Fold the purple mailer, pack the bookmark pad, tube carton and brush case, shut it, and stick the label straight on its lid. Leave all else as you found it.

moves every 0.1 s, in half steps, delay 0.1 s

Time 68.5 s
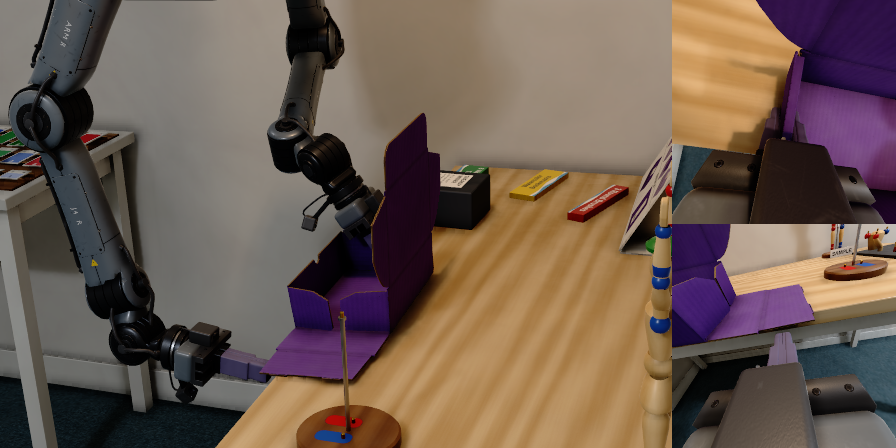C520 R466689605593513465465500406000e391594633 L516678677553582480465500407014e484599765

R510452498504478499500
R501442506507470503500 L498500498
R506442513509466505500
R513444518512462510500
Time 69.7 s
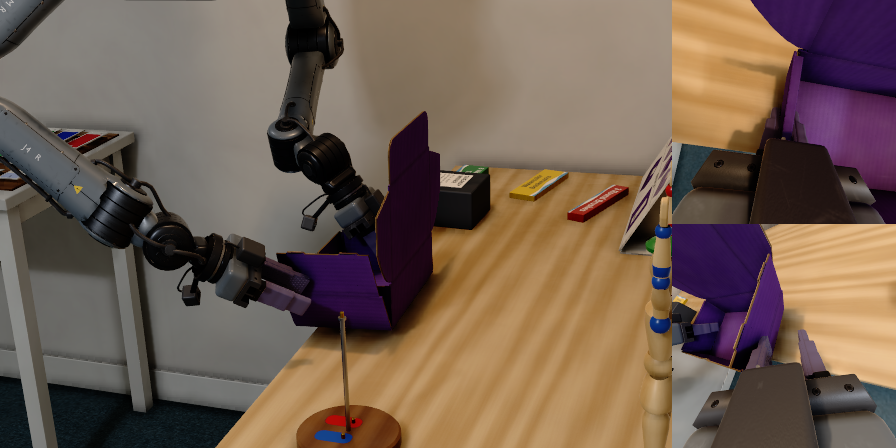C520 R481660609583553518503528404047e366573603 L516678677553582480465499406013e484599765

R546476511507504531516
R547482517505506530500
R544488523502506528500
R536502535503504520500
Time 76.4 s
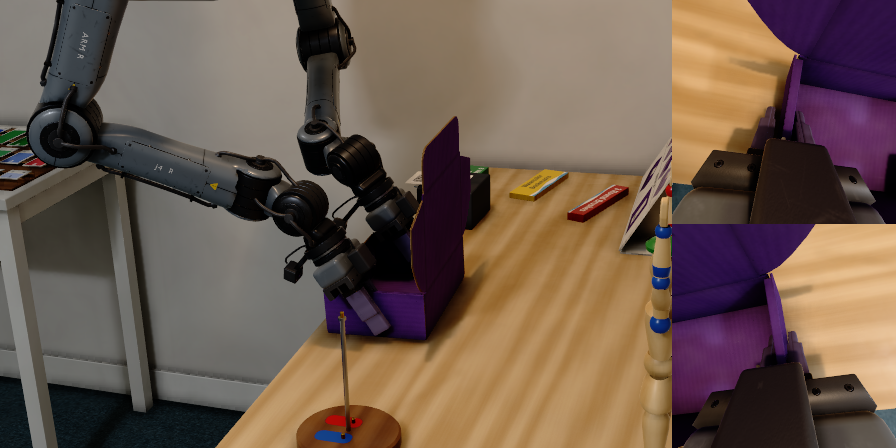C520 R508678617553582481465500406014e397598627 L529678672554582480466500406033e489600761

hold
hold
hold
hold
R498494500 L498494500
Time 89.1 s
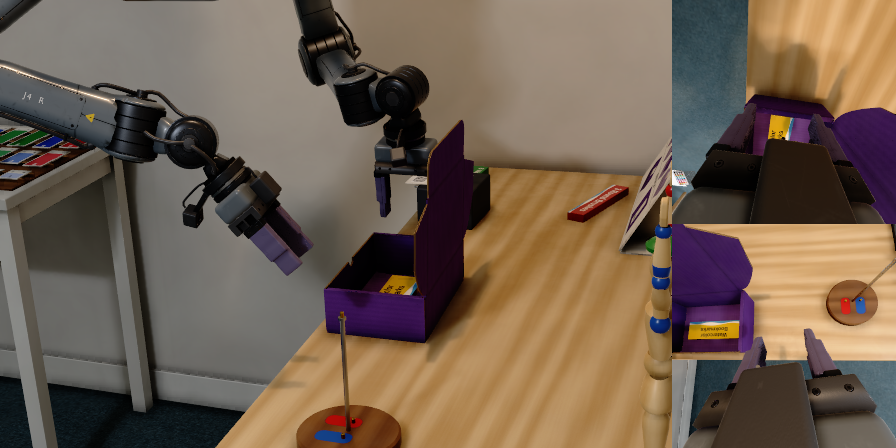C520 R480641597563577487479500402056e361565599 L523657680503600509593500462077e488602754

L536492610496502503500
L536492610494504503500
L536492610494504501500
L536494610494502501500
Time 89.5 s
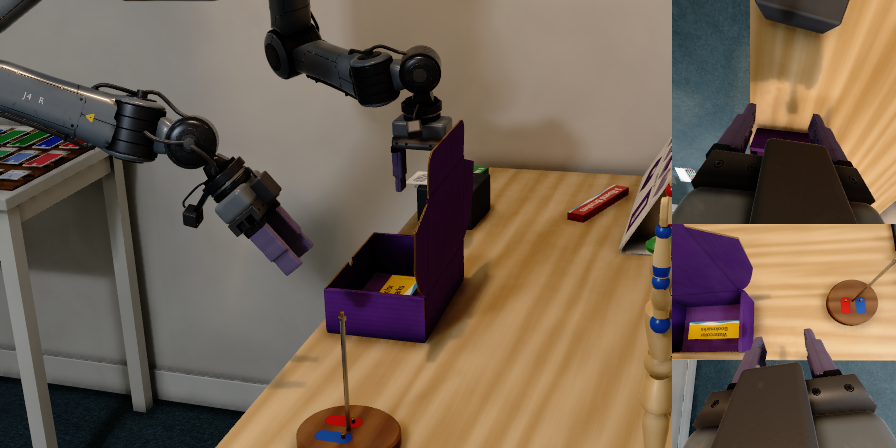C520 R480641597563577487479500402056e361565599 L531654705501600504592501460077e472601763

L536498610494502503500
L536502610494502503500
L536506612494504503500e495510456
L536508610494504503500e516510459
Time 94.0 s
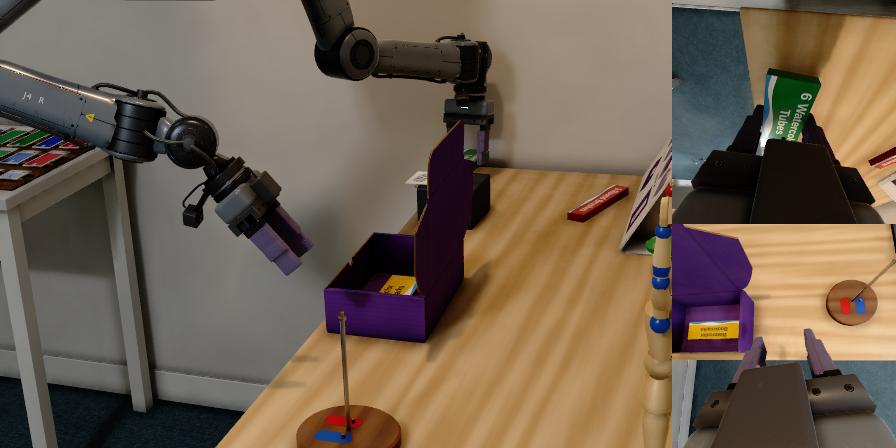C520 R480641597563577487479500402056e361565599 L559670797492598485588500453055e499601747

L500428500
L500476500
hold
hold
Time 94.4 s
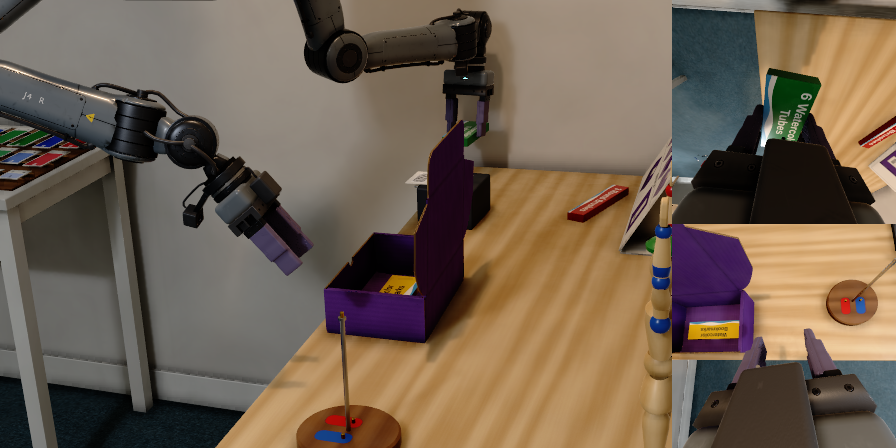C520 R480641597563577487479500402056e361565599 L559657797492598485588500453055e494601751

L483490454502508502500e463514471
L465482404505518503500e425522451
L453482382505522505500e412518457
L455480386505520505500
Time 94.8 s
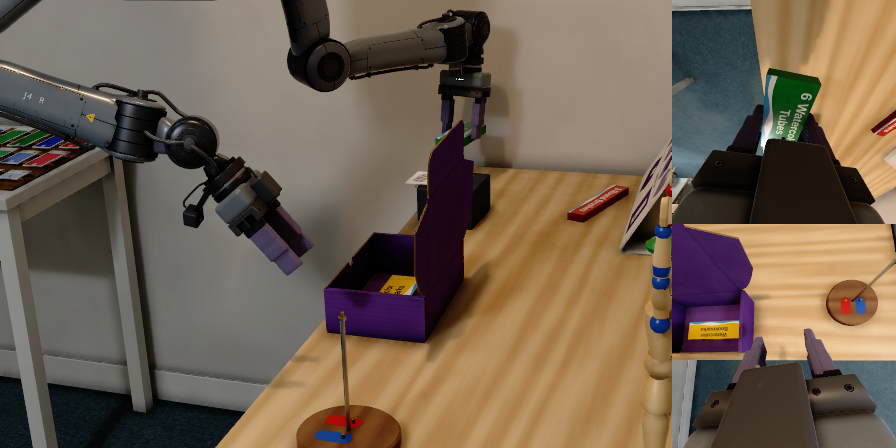C520 R479641597563577486479500402056e362565599 L554655783489599488584503446055e486604745

L456478390503520506500
L455480386503522506500
L455480386503520506500
L455478386503520506500
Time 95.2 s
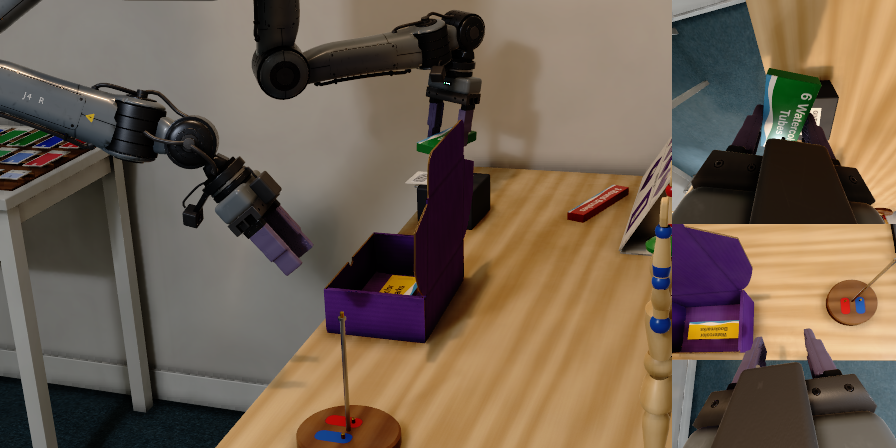C520 R480641597563577486479500402056e362565599 L545650759484599494574508433055e469605741

L457478385505522505500
L458480387503520506500
L459484393503520506500
L464490398503518504500e482498489
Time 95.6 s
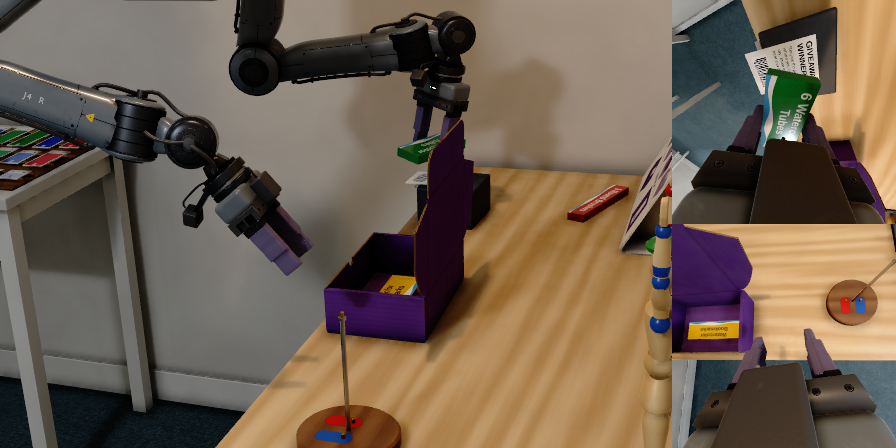C520 R480641597563577486479500402056e361565599 L535646734480598500563513423055e459603744

L465498394500504502500e476500453
L467504384496486499500e477498455
L469510379495476495500e484498478
L469516381495472495500
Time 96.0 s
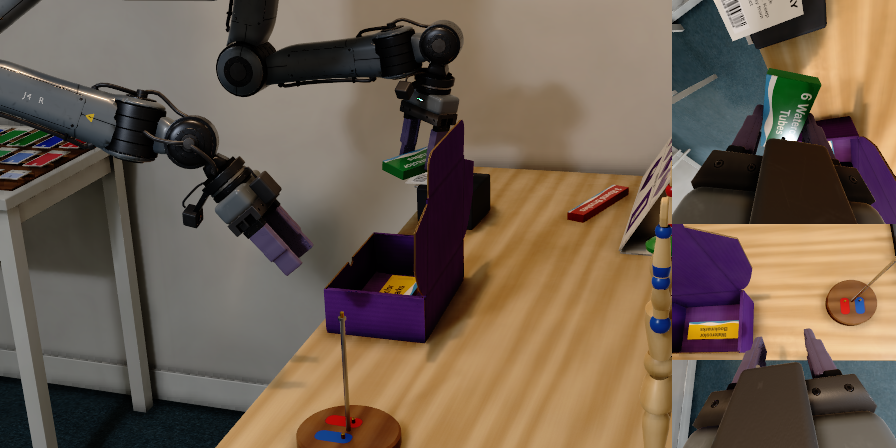C520 R480641597563577486479500402056e361565599 L528646710480598500564513424055e454603739

L471522379493472495500
L473522379493472495500
L471522379495470495500
L471522379495470495500
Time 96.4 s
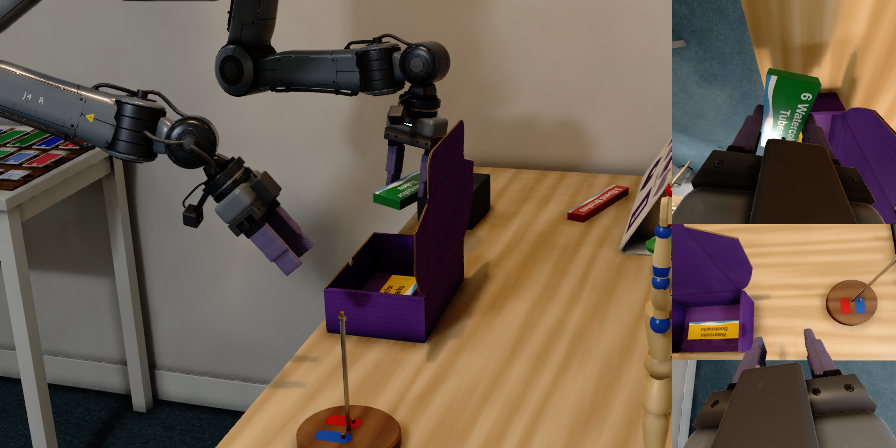C520 R480641597563577486479500402056e361565599 L521650684485599492579508439055e454603737

L473522379493472495500
L473522381493472495500
L475530393495474495500
L480542410495476495500
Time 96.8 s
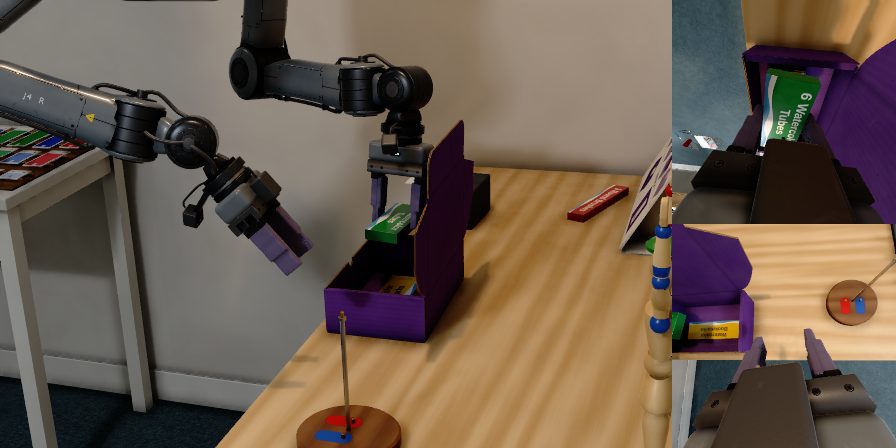C520 R480641597563577486479500402056e361565599 L515655657491599486590502457055e460604734

L487564441497484496500
L494584475
L499586496
L501572504
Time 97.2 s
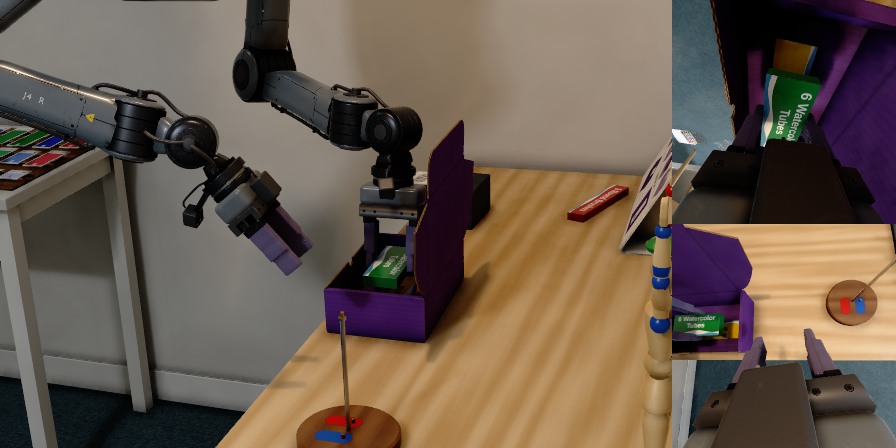C520 R480641597563577486479500402056e361565599 L512670646494599484594500466055e462604727

L501546504
hold
hold
hold
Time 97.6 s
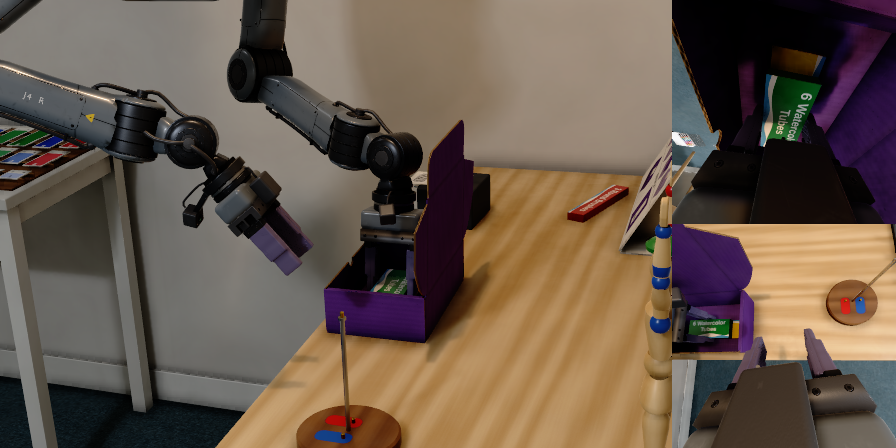C520 R480641597563577487479500402056e361565599 L512678647494599484594500466055e460604723

hold
L500500500500500500517
hold
hold
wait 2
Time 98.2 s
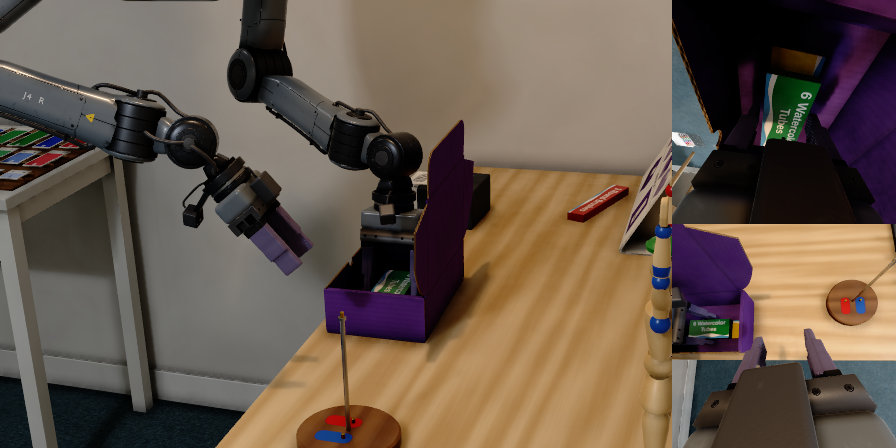C520 R480641597563577487479500402056e361565599 L512678647494599484594500466072e460604724

hold
L502486500
L502440500
L504404510500500500482
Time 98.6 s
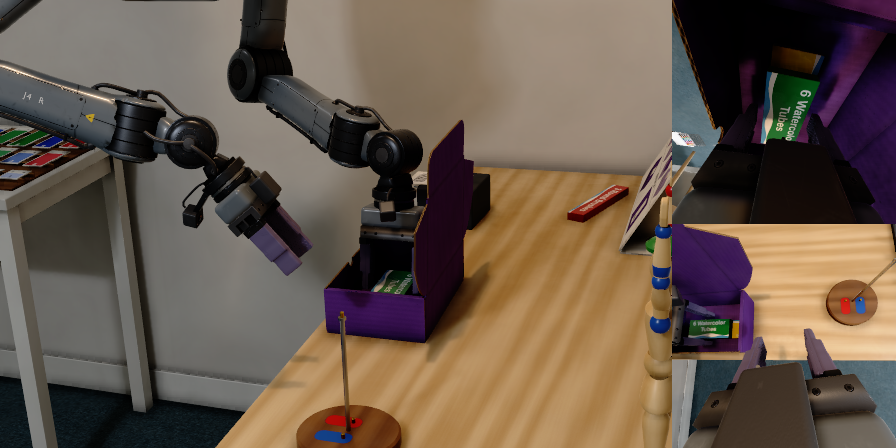C520 R480641597563577487479500402056e361565599 L512675647494599484594500466072e460604724

L509414541504502497500
L514440573508506497500
L520460600511508494500
L526474613513508494500e500494579
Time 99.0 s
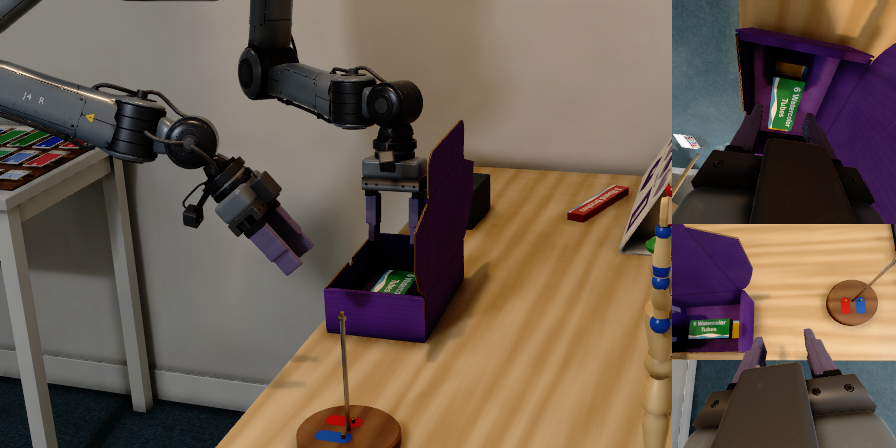C520 R480641597563577487479500402056e361565599 L515658657496599487593499463054e464605734

L535482616513508494500
L544486610513508492500
L557488602513510492500
L570492596513510494500
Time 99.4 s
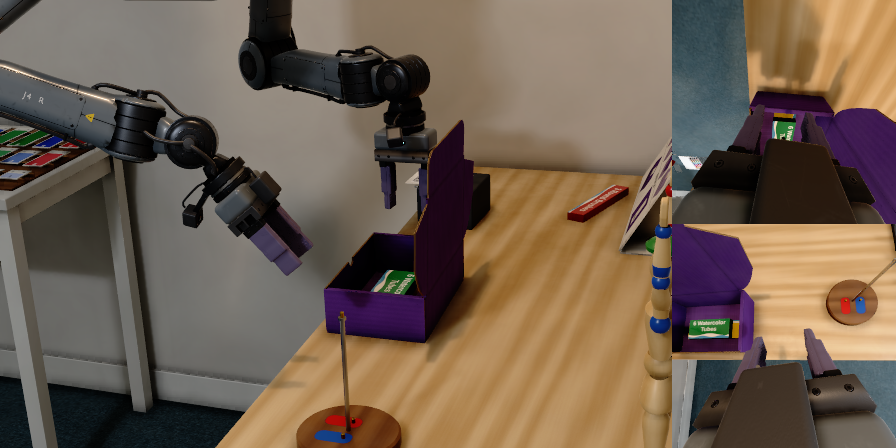C520 R480641597563577487479500402056e361565599 L523654682502600497590497457054e463603750

L579496589513508494500
L587498585513508492500
L594500582513508492500
L597504576513508492500
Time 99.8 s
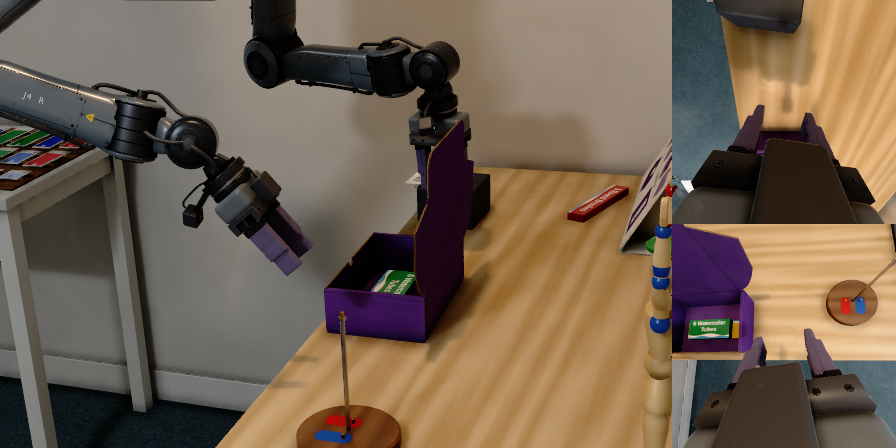C520 R480641597563577487479500402056e361565599 L541653702507600506587497450054e466603754

L602504569513508492500
L604504567515510492500
L605506562513510492500
L607506560513508490500
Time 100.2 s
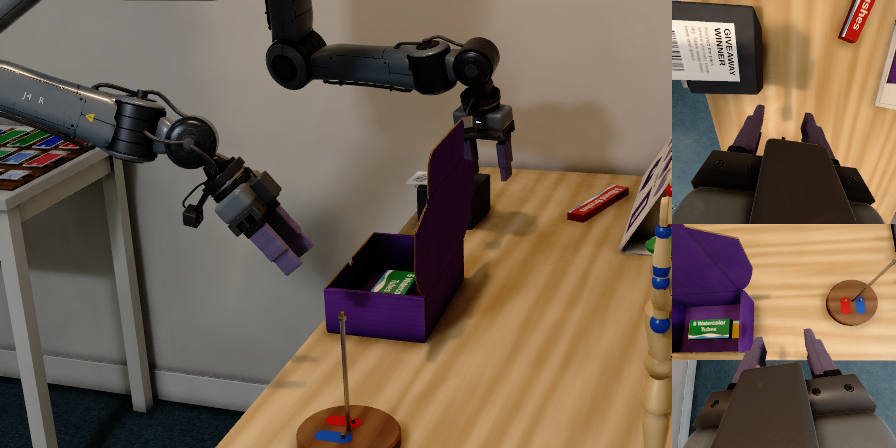C520 R480641597563577487479500402056e361565599 L564654717513598515583498444054e476603753

L608506558513508490500
L609506560513508492500
L609506560513508492500
L606508558513510492500
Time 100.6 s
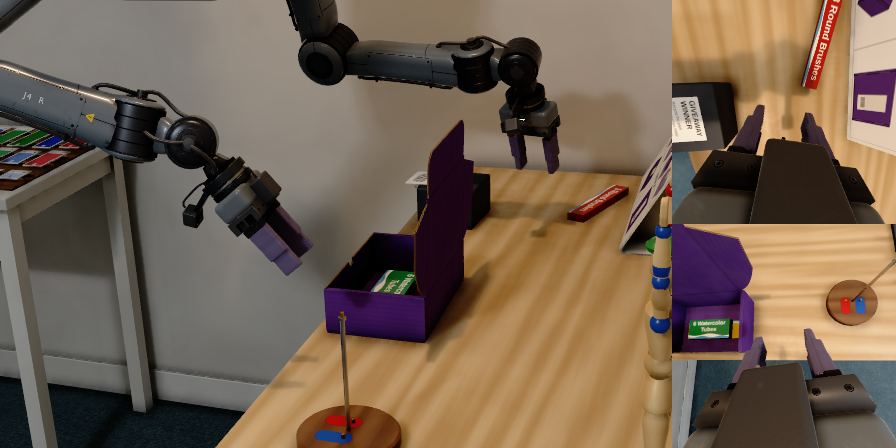C520 R480641597563577487479500402056e361565599 L588656730520595523579498439054e491602753

L606508558513510492500
L604510554511508492500
L593520548509506493500
L571538537509506493500
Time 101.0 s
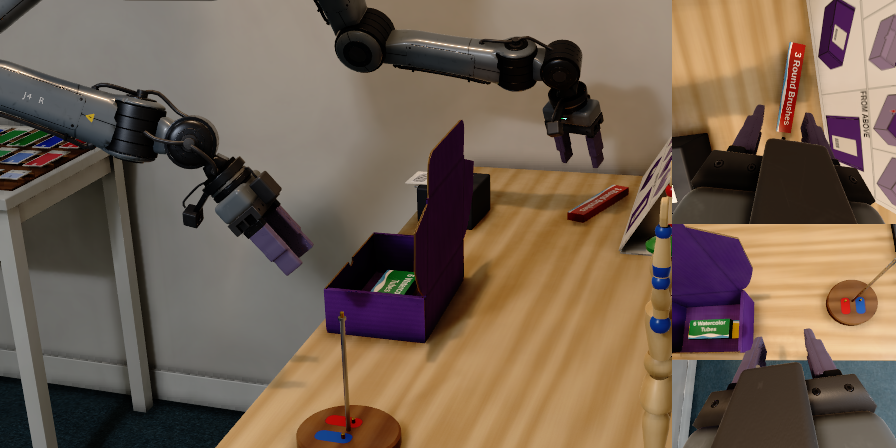C520 R480641597563577487479500402056e361565599 L611658743527592530575500434054e508596752

L538568520e543478489
L513578506
L500550498
hold
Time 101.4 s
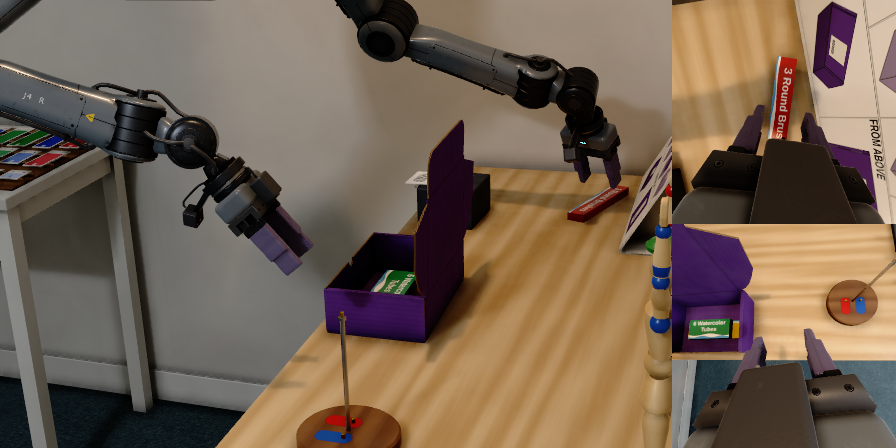C520 R480641597563577487479500402056e361565599 L618671747529590533574500433054e519591749

hold
hold
L498522502500496500500
L497542505500494500497
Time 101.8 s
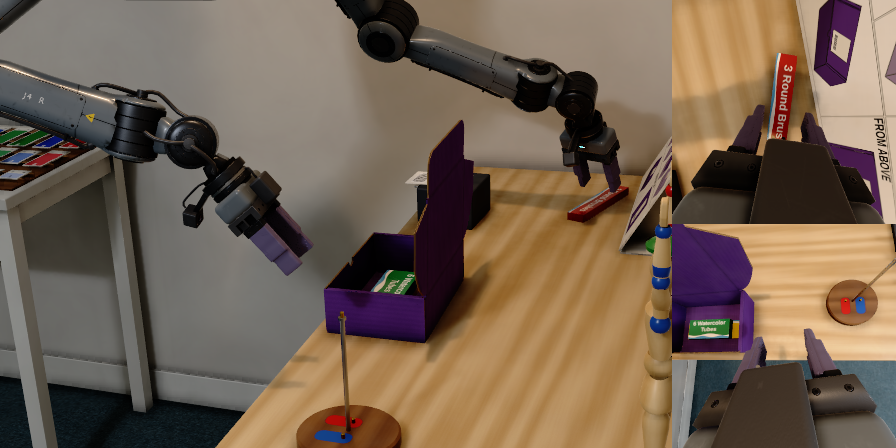C520 R480641597563577487479500402056e362565599 L618672747530590533574500433054e519591749

L498542502500494500500
L500532500
L500518498
L498506500500500500497
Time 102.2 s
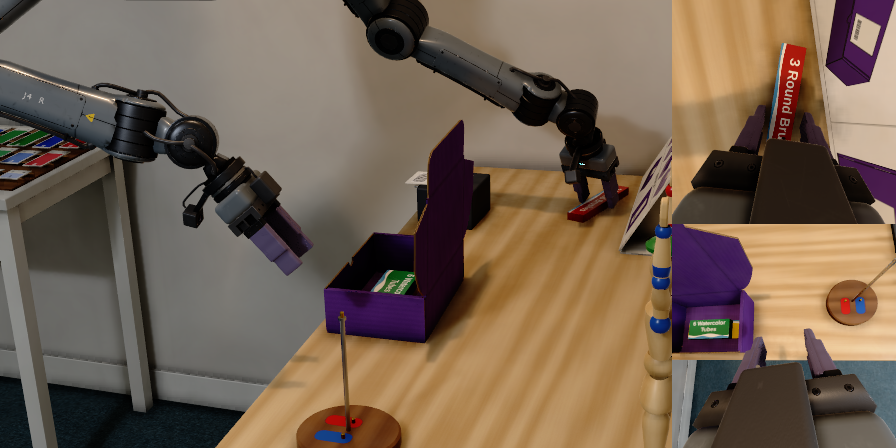C520 R480641597563577486479500402056e362565599 L618680748528590534576500435051e523589744

hold
L500498502500500500497
L500500500
L500500500500500500497
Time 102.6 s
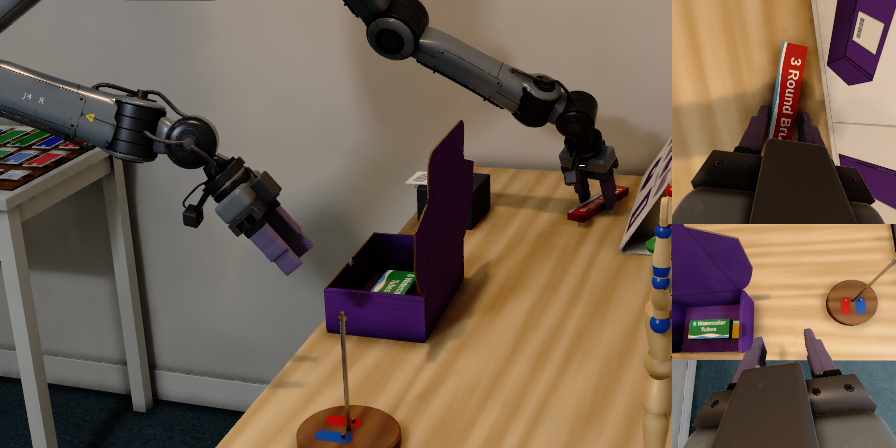C520 R480641597563577487479500402056e361565599 L618681748529590534576500435045e523589744

hold
L500500500500500500497
hold
L500500500500500500497
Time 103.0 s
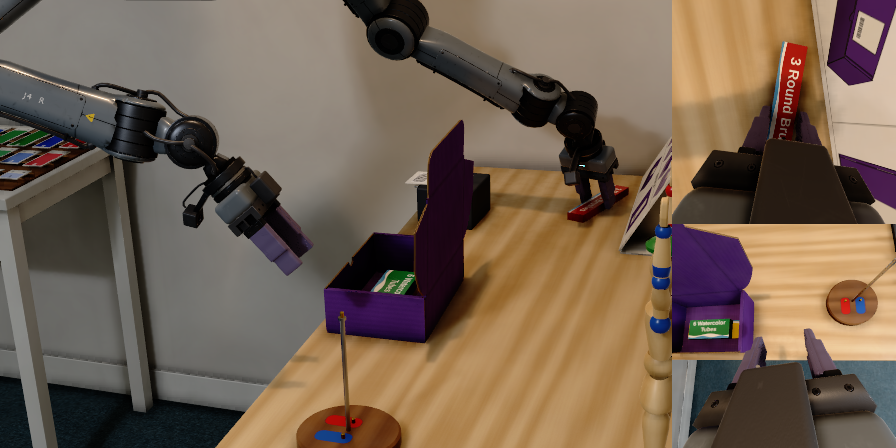C520 R480641597563577487479500402056e361565599 L618681748529590534576500435039e523589743

hold
L500500500500500500497
hold
L500500500500500500497
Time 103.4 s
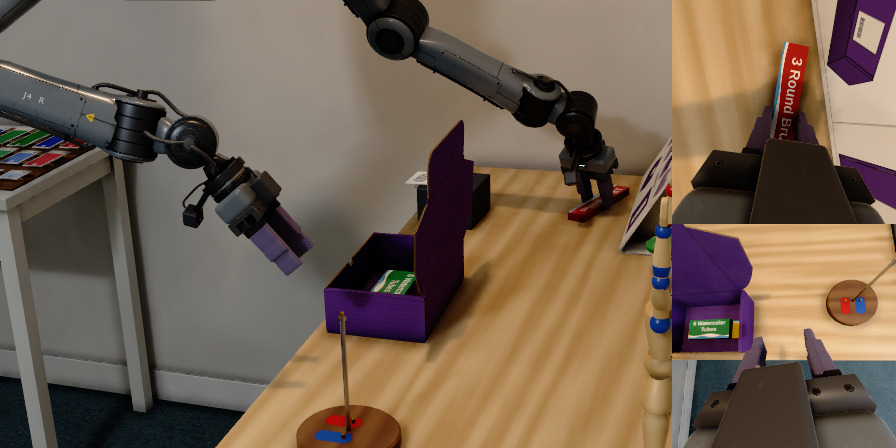C520 R480641597563577487479500402056e361565599 L618681748529590534576500435033e523589743

hold
L500494500
L500460500
L502420500
L500394502
L500390500
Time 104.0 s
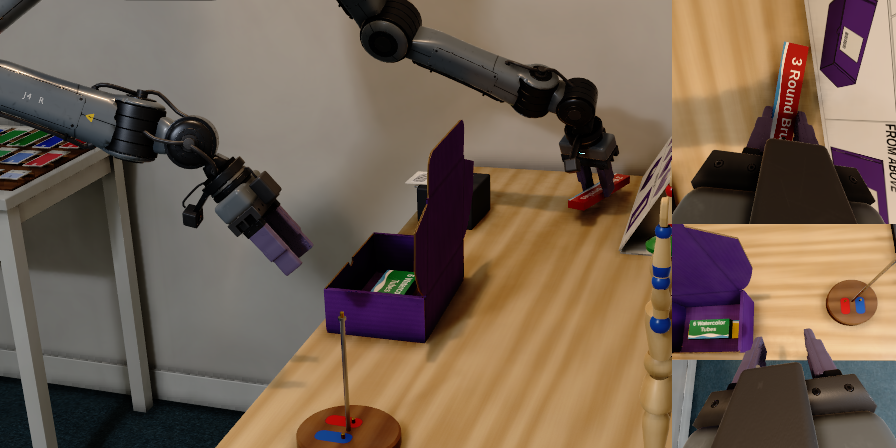C520 R480641597563577487479500402056e361565599 L618672747529590534576500435033e519591748

L500430500
L500476500
hold
hold
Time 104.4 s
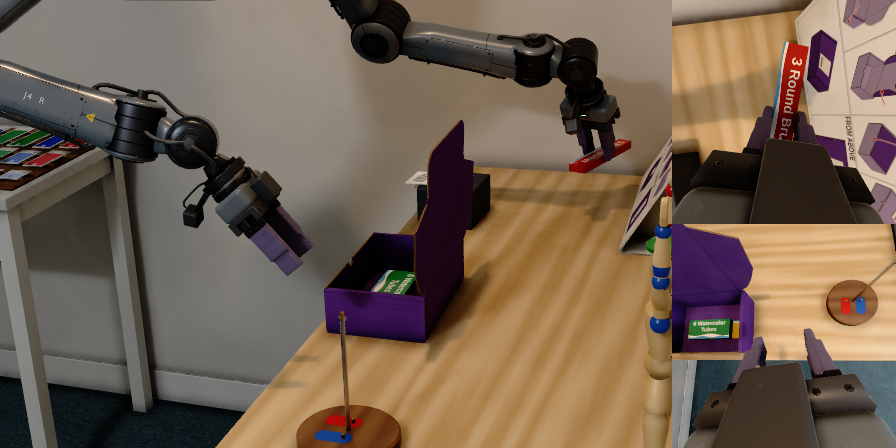C520 R480641597563577487479500402056e362565599 L618656748529590533576500435033e516592752

L473496486502528500500
L445494472504556497500
L429498471504564497500e407524553
L432494468504566497500
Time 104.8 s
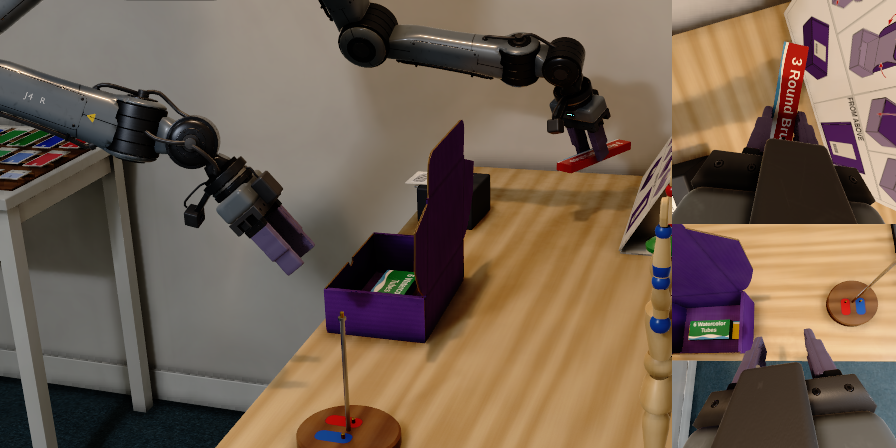C520 R480641597563577487479500402056e362565599 L612656745536589528561500421033e507596757

L434492466504566497500
L430494467504564499500
L430494465504566499500
L432494466502566498500
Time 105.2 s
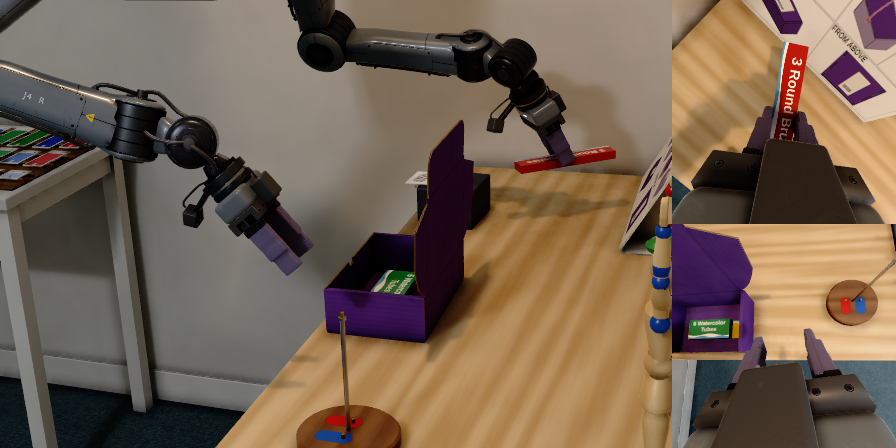C520 R480641597563577487479500402056e361565599 L596654737547588510516503401033e488598766

L430494467502564498500e449488538
L428494465504564497500
L428494467504566497500
L426494465502566500500
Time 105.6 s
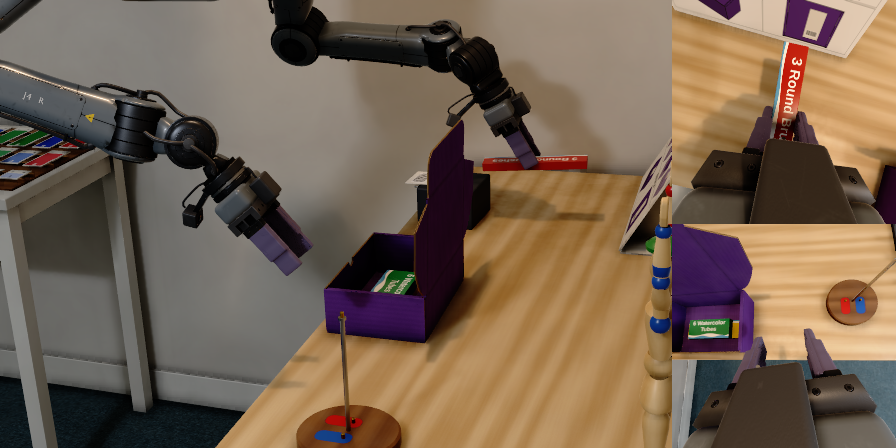C520 R480641597563577487479500402056e361565599 L581653730548587489467506406033e477595775

L426494467502566500500
L426494467504566497500
L426496465504566497500
L426496465504564499500
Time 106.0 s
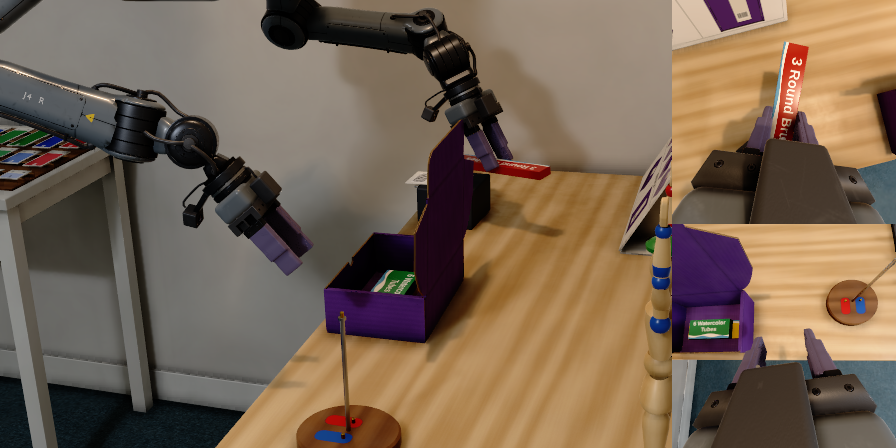C520 R480641597563577487479500402056e361565599 L564651722539587469426509434033e472589785

L430496465504564499500
L431496458502564500500
L431496446504556497500
L427498435506548497500
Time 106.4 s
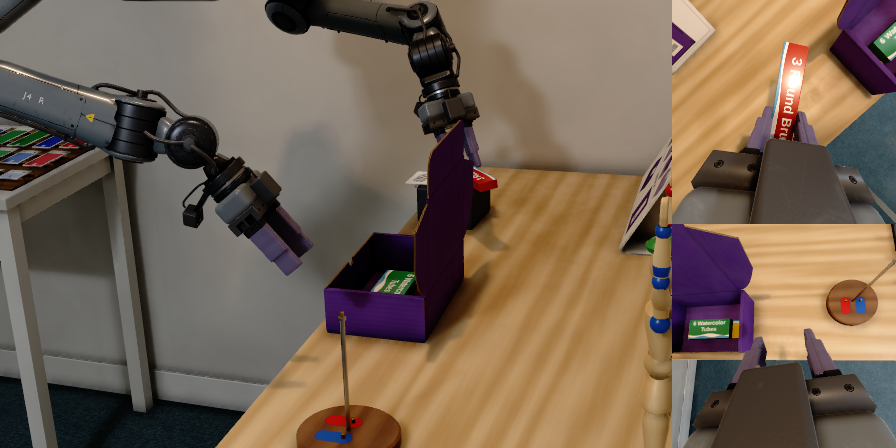C520 R480641597563577487479500402056e361565599 L548651714521588457403511477033e476584791

L426502419506540497500e516522471
L435502407506536497500e517536453
L439504398506532499500
L447506395504528501500
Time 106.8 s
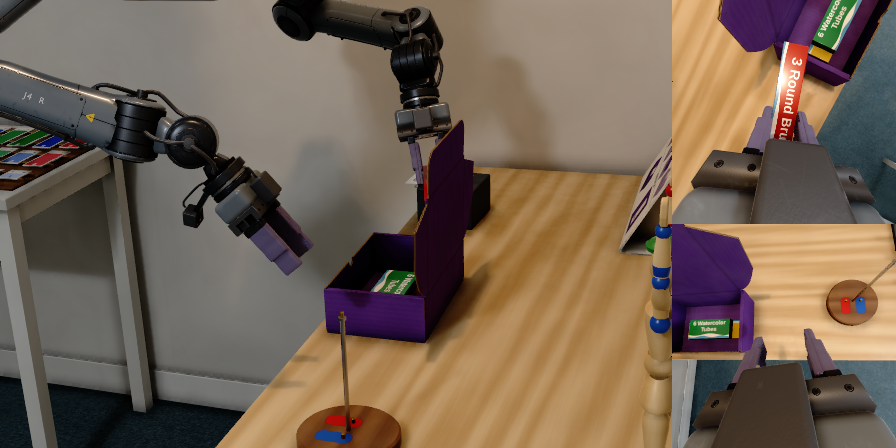C520 R480641597563577486479500402056e361565599 L532651697508589456401514510033e479588786

L453510394503522506500
L457512393502514510500
L461512393500510512500e522540399
L463514393500510512500
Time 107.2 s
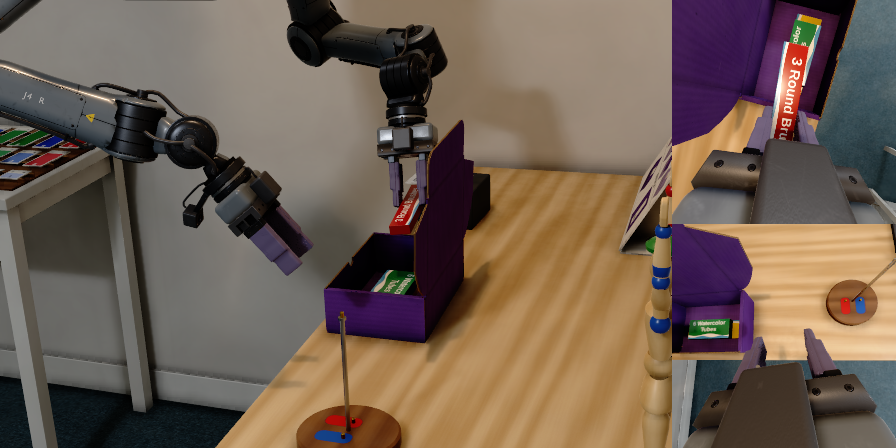C520 R480641597563577486479500402056e361565599 L522653673498590457404510526033e487597768

L465520394502510512500
L469526406502508512500
L480548436501506508500
L489568469
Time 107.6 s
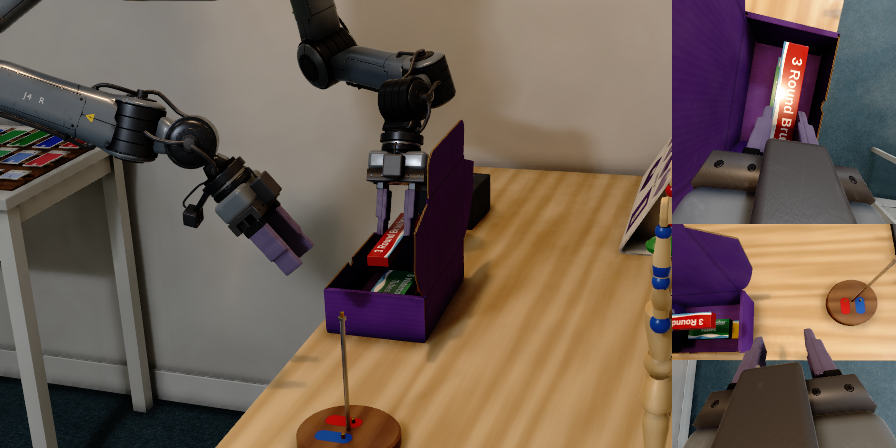C520 R480641597563577486479500402056e361565599 L514657651487590459406501533033e491603747

L497570492
L500558502
L503532504
hold
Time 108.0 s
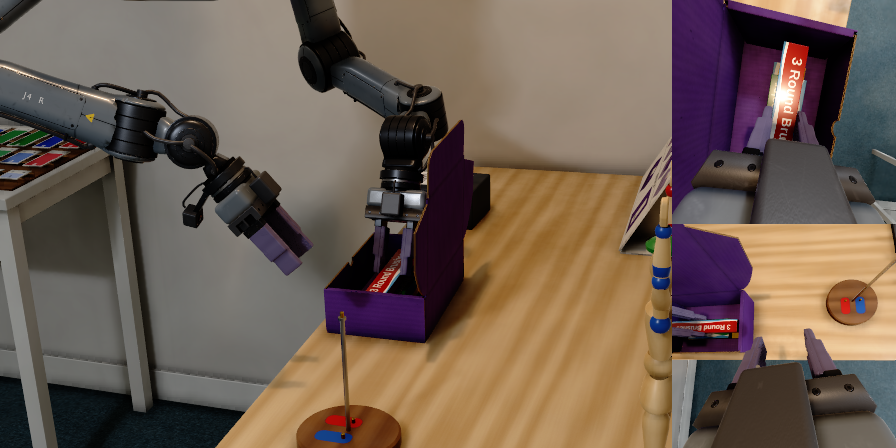C520 R480641597563577486479500402056e361565599 L512671646485590459406500535033e491603744

hold
L500500502500500500517
hold
hold
hold
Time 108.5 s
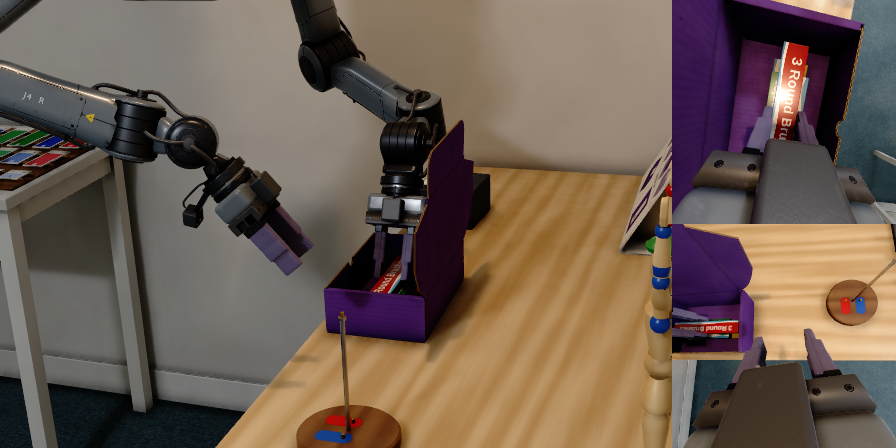C520 R480641597563577487479500402056e361565599 L513672647485590459406500535033e491603745

hold
hold
L500492500
L501454504
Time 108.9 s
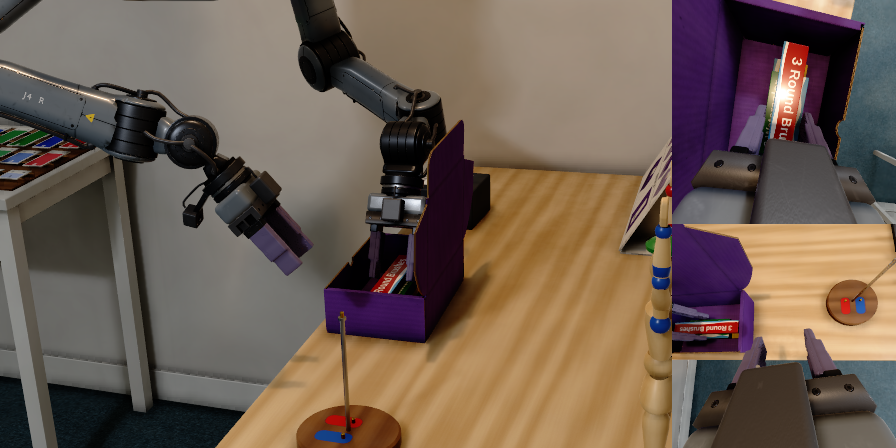C520 R480641597563577487479500402056e361565599 L513672647485590459406500535050e491603745

L504414512498498498506
L520412539492488487500e472496551
R505498503498496498500 L533426568486478476500
R530486513493474497500 L535436590483474470500
